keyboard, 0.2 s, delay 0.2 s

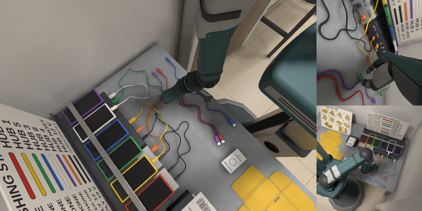R 3 685 267, -21 91 37, -87 0 -49, 11, tips 14 29 124, 15 65 126, 6 44 74. Base. Camera 719, -5 95 31, 100 5 0

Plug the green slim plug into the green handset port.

> f7 x1 thumb 1 1 0
